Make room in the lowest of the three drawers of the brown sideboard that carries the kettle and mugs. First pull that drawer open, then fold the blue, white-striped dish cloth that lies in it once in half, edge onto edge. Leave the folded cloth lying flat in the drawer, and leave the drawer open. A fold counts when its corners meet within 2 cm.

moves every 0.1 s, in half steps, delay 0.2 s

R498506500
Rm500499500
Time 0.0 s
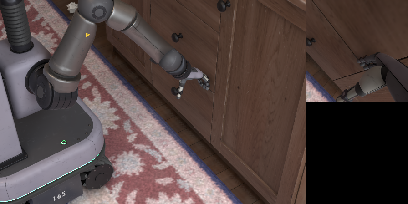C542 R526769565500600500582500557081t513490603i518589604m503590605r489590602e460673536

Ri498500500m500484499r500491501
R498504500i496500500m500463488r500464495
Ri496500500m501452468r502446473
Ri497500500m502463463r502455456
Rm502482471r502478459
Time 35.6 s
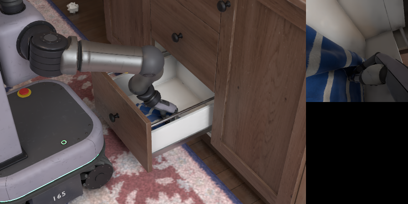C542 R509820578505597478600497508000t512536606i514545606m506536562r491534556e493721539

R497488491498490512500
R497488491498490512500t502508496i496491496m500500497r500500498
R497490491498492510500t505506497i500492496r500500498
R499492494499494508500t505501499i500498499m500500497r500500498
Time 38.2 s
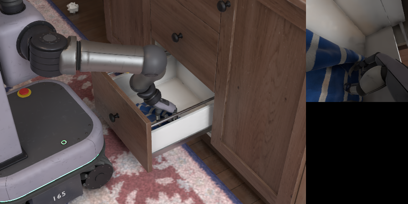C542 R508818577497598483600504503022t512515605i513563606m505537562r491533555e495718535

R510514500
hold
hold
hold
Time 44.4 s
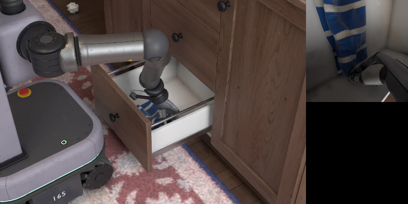C542 R507810561499571430568552552000t512534606i514545606m506538553r491536546e496705537

hold
hold
hold
hold
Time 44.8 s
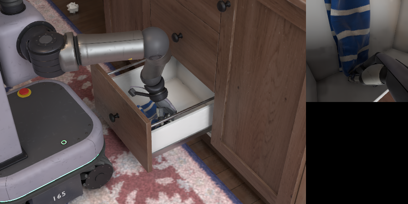C542 R504809559493568427564559549000t512534606i514545606m506538553r491536546e496705537

R500512498502500498500
R499522496503500496500
R499532494503500494500e501516494
R501536494503500494500e499518496
R505536497
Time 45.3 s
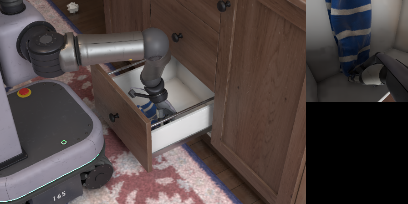C542 R504812559494568427565558549000t512534606i514545606m506538553r491536546e496706537

R508532501503500496500
R509532506505500497500
R511526506503500496500
R509518506503500496500
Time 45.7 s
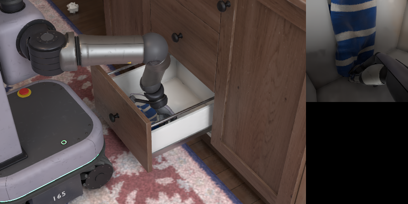C542 R505817559495570428566556550000t512534606i514545606m506538553r491536546e495711538

hold
hold
R500502500
hold
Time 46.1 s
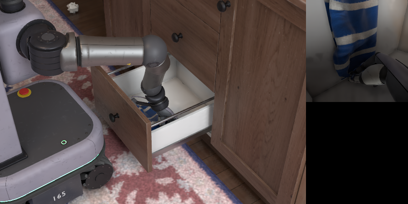C542 R506819559496571429567554551000t512534606i514545606m506538553r491536546e495712539

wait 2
R506498503
R511496508
R516498511
R516502511
hold
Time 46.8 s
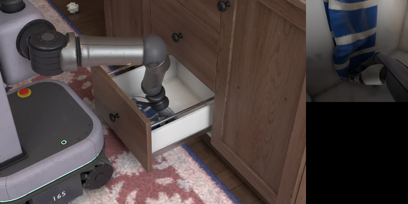C542 R507819560496571429567554551000t512534606i514545606m506538553r491536546e495712539

hold
R502502502
hold
hold
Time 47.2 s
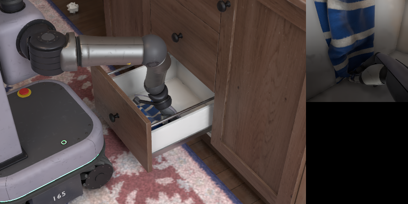C542 R509819561496571429567554551000t512534606i514545606m506538553r491536546e495713540

hold
Rt502517494i503483493r500500501
Rt501506497i501494497m500499504r500499504
Rt501493499i499507500m500499507r500498507
Rt501488499i499512499m500500506r500500506
Rt501487499i499513499m500500505r500500505
Ri499509500m500499503r500499503
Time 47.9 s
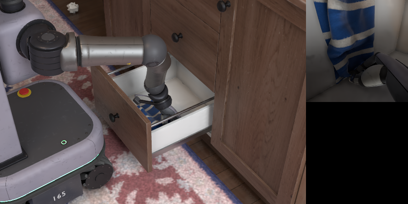C542 R509819561496571429567554551000t512530605i513549605m506537559r491534552e495713540

Rt500496500i500503500m500499503
hold
R500500500t500501500
R498498500t500501500
R496494499i499500500
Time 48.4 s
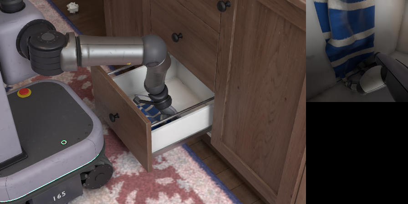C542 R509819561496571429567554551013t513521605i513557605m506536563r491534555e495712540

R494490497
R494486497
R494486497
R494482499502500502500
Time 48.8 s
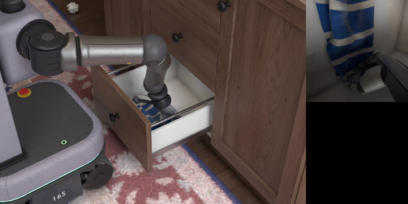C542 R508817561497571429567554551012t513522605i512557605m506536563r491534555e495711539

R493474503503502505500
R494462513509506508500
R496452526512508512500
R498450536517510517500
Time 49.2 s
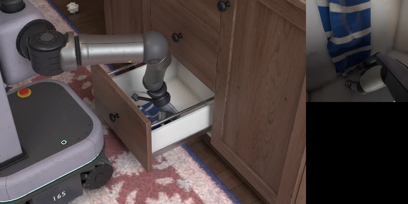C542 R507813561494572431567554551012t513522605i512557605m506536563r491534555e496707537

R501454545519510519500e507466471
R501466545517510517500e504478472
R502476539514508512500
R502486525509506508500
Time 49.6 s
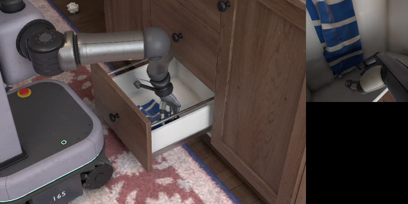C542 R507806567484577438564556553012t513522605i512557605m506536563r491534555e497702533

hold
hold
R500500502
hold
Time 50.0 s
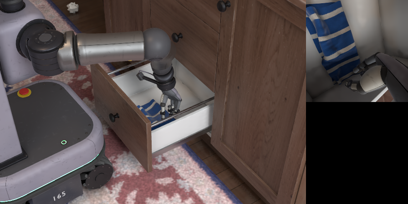C542 R507804571480579442564556553012t513522605i512557605m506536563r491534555e497702532

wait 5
R501508494493498503500
R502514488487494504500
R503524480477490506500
R506530475468488507500
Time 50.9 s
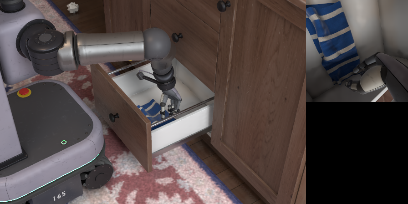C542 R507804570479578441563557553012t513522605i512557605m506536563r491534555e497703533

R507536469462486508500
R505538466462486508500
R503544468470488507500
R499548471479490505500
